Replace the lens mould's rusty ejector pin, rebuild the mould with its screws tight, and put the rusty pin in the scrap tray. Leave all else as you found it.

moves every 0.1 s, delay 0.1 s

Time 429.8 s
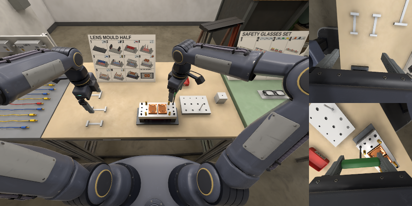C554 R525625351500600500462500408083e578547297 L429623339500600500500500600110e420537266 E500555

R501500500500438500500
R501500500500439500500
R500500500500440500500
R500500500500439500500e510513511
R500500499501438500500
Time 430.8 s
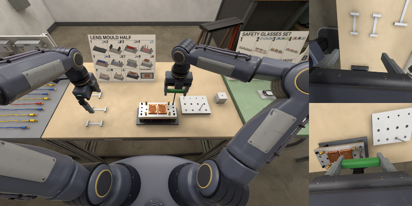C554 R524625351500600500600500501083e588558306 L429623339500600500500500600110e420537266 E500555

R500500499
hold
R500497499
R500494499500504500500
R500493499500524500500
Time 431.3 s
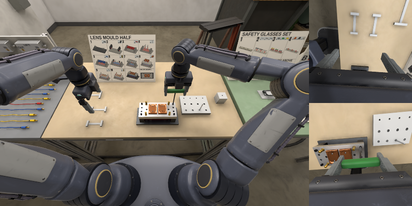C554 R524624351500600500600500501083e587558305 L429623339500600500500500600110e420537266 E500555

R500496499501547500500
R501499499501559500500
R501499498500560500500
R501499498500561500500
R500499499500562500500e491491492
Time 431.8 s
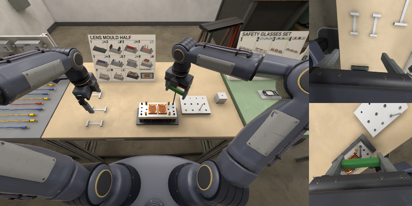C554 R524623351500600500573500432083e583552301 L429623339500600500500500600110e420537266 E500555

R500499499500561500500
R501499499500561500500
R501499499500561500500
R500499498500560500500
R500499499500560500500
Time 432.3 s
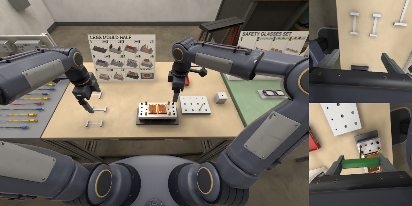C554 R525623351500600500462500407083e577546296 L429623339500600500500500600110e420537266 E500555

R500499498500560500500e493494495
R500499499501561500500
R500500499500562500500
R500500499500561500500
R500499499500562500500
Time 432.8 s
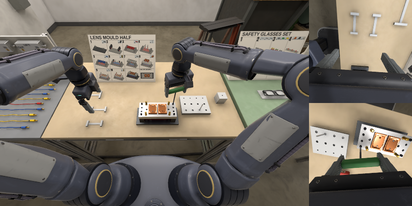C554 R524623351500600500400500491083e573543293 L429623339500600500500500600110e420537266 E500555

R500499498501561500500
R500499498500561500500e494496497
R500499499500561500500
R500499500500561500500
R500500499501562500500
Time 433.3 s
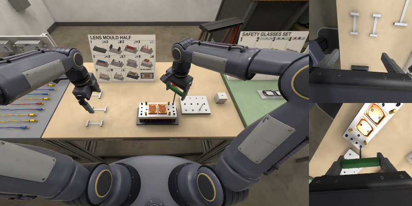C554 R524623351500600500445500584083e569541291 L429623339500600500500500600110e420537266 E500555

R500499499501562500500
R501499499500562500500
R500499499500557501500
R500500499500536500500
R500501499500515500500
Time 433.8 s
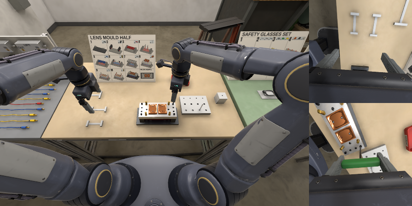C554 R524623351500600500546500589083e565539289 L429623339500600500500500600110e420537266 E500555

R501502500
R501503499
R501503499
R500502499500496500500
R500501499500476500500e506503504
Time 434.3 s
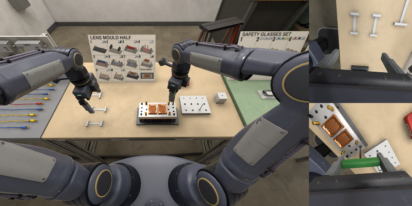C554 R524625351500600500550500586083e564539289 L429623339500600500500500600110e420537266 E500555

R500500498500454500500
R501500498500441500500
R501500498500439500500
R501500499500439500500
R501500499499440500500
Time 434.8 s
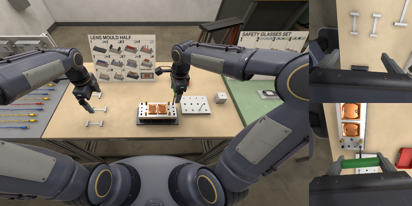C554 R524625351500600501476500597083e568540290 L429623339500600500500500600110e420537266 E500555

R501500499500440500500
R501500499500439500500
R501500499500438500500e510507507
R501500499500438500500
R501500499500439500500
